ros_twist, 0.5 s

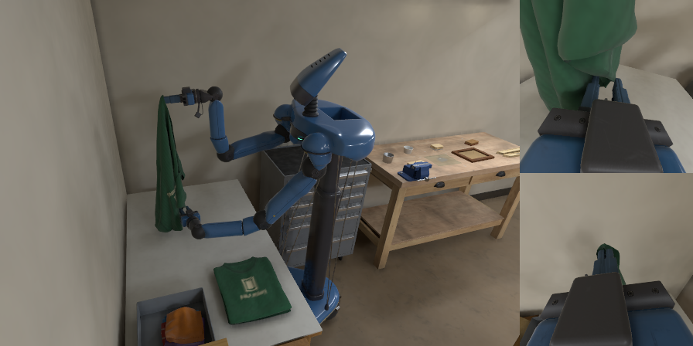R 701 -111 759, 100 0 -7, 0 -100 0, 2. L 667 -93 155, 26 -96 -4, -96 -27 0, 27. Base. Camera 674 1450 1206, -23 -85 -48, -97 25 3

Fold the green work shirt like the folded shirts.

right_twist: {linear: {x: 0.000, y: 0.000, z: 0.000}, angular: {x: 0.00, y: 0.00, z: 0.00}}
right_gripper: {position: 0.003}
left_twist: {linear: {x: 0.017, y: -0.054, z: -0.001}, angular: {x: 0.00, y: 0.00, z: 0.00}}
left_gripper: {position: 0.027}
cmd_vel: {linear: {x: 0.000, y: 0.000}, angular: {z: 0.000}}
